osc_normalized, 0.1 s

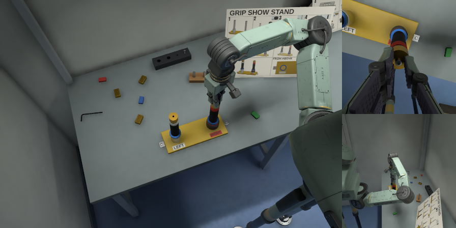R 493 210 1025, 0 0 -100, 29 -96 0, 15. Base. Camera 34 483 1893, 47 -11 -88, -33 -94 -6

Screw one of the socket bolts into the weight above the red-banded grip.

[0.001, 0.002, 0.000, -0.003, 0.001, 0.320, 0.75, 0.000, 0.000, 0.000]
